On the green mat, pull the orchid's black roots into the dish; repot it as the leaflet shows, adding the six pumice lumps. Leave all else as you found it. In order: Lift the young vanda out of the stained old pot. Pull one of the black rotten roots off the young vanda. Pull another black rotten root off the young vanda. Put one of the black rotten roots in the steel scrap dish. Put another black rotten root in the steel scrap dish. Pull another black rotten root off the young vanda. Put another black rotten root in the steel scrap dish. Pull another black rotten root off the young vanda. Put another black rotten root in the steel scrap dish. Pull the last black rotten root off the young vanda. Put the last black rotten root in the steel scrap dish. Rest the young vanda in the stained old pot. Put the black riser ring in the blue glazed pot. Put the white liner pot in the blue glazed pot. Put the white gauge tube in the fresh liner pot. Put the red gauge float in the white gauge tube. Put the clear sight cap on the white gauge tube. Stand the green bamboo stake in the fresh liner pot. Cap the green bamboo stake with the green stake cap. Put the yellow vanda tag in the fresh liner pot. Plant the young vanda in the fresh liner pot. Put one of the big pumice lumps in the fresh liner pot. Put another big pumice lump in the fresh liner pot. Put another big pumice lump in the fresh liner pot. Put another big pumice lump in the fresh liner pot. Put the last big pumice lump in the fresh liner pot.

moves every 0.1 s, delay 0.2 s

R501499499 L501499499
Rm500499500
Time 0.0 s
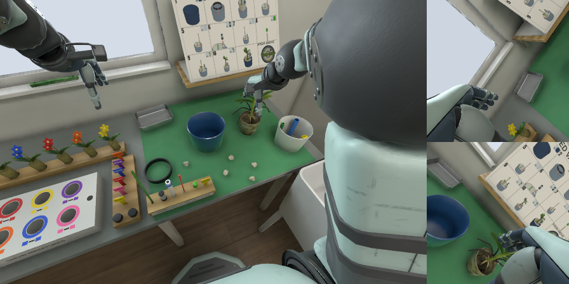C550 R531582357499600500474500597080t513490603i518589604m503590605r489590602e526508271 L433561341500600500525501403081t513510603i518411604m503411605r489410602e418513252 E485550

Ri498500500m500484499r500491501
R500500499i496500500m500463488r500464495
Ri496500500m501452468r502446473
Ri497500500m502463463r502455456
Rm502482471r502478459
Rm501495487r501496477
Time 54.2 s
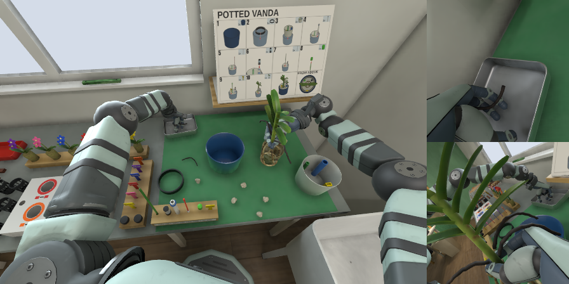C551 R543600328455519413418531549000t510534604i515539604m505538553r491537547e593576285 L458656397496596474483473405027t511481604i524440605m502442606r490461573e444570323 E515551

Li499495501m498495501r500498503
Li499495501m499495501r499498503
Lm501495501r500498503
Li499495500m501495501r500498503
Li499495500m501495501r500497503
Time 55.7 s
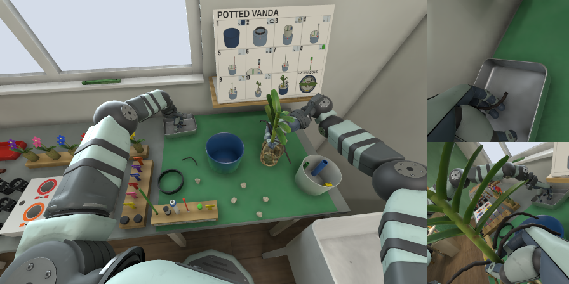C551 R543600328455519413418531549000t510534604i515539604m505538553r491537547e593576285 L458656397496596474483474405031t511481604i518438605m501438605r490450584e444570323 E515551

Lm499498501r500497502
Li499495500m500499501r500496502
Li500495501m501499501
Li501496501m502500501r501497502
Li502497501
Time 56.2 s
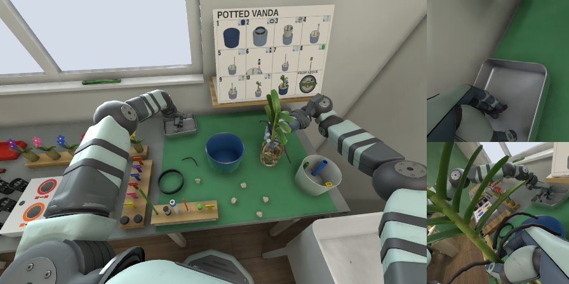C551 R543600328455519413418531549000t510534604i515539604m505538553r491537547e593576285 L458656397496596474483474405031t511481604i517437605m501438605r489446587e444570323 E515551

Li502496501r501500501
Lm499499501r501502501
Li500497500r500501500
L499503497i499500500m500499500r500499500
L499503498i499499500
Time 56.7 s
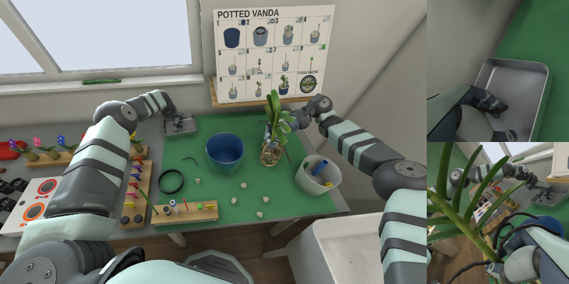C551 R543600328455519413418531549000t510534604i515539604m505538553r491537547e593576285 L458656398496596474483474405031t511481604i518437605m502439606r490446589e444570323 E515551

L499502498t500501500m500498500
L498501498t500502500i500497500m500497500
L498500498t500503500i500496500
L499500499t501507500i501491500m501493500r501515488
L499499499t501507500i502488500m502491500r501521475
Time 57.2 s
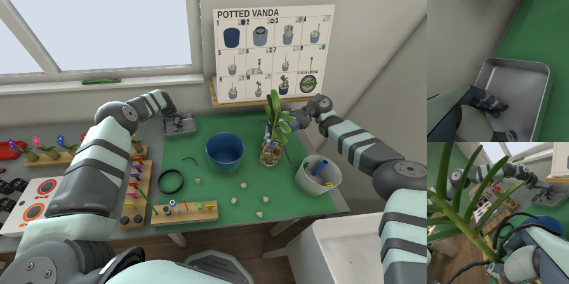C551 R543600328455519413418531549000t510534604i515539604m505538553r491537547e593576285 L458656398496596473483473405033t511483604i518437605m503438605r489444589e445571323 E515551

L500499499t501506500i502488500m502491500r501519467
L500499499i502489500m502492499r501509472
L500499499i502492500r502502487
L500499499m501499500r501501498
L500499499m500503500r500501503
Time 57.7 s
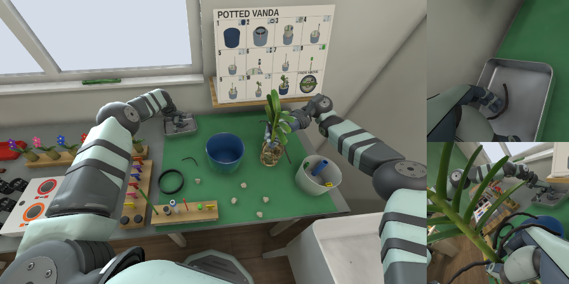C551 R544600328455519413418531549000t510534604i515539604m505538553r491537547e593576285 L458655398496596473483473405051t512490604i520425605m506427605r491465553e445571323 E515551

Li501498500m499504501
Li500499500
Li500501500
Lm500501500
L499494498i500502501
L499482497i500503501
